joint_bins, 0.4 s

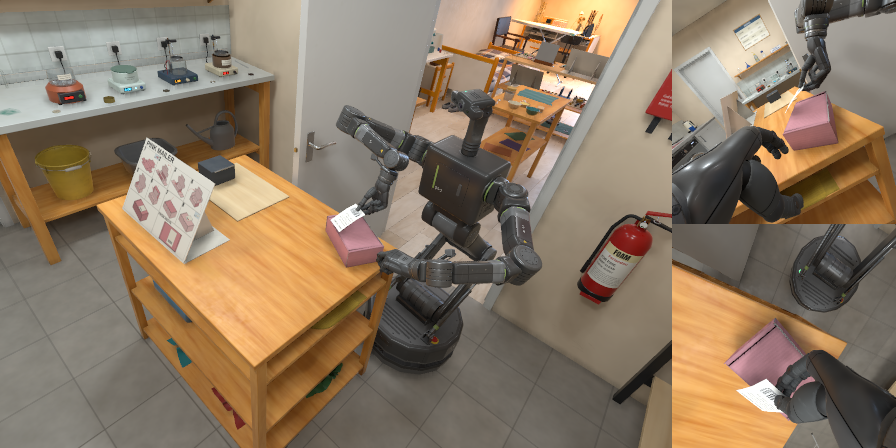R joints 119 36 -99 124 83 -83 -84, 460 -122 1004, 88 -9 -47, -46 10 -88, 0, tips 15 42 124, 23 53 125, 7 53 125, -10 43 56, -22 41 51. L joints 86 39 -72 65 132 -75 -60, 559 143 963, -13 -36 -93, -13 93 -34, 59, tips 16 -10 124, 23 -84 125, 6 -84 125, -10 -40 66, -21 -39 60. Torso joints 231. Base. Camera 1343 647 1807, -56 -56 -60, -76 64 11

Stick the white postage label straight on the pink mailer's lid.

124 121 119 139 118 131 149 0 128 128 128 128 128 128 128 128 128 128 128 128 128 128 128 128 128 128 129 128 128 128 158 128 128 128 128 128 128 128 128 128 128 128 128 128 128 128 128 128 128 128
